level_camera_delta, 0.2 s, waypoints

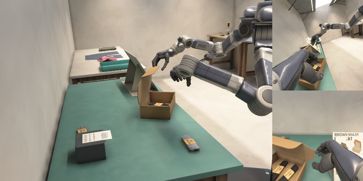R 118 327 1474, -35 82 -45, -93 -23 29, 30, tips 15 25 125, 21 69 125, 4 69 125, -12 70 121, -28 72 109. L 215 327 1136, 24 84 49, 31 42 -85, 36, tips 15 -23 124, 21 -73 125, 4 -74 125, -13 -74 122, -27 -76 109. Base. Camera 533, -2 30 95, 100 7 0

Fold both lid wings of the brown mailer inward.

R465514522482494484493t501507498i500496499m500498499r500498500l500498500 L468482484500476482498t500501500i500501500m500501500r500502500l500502500 B500500500
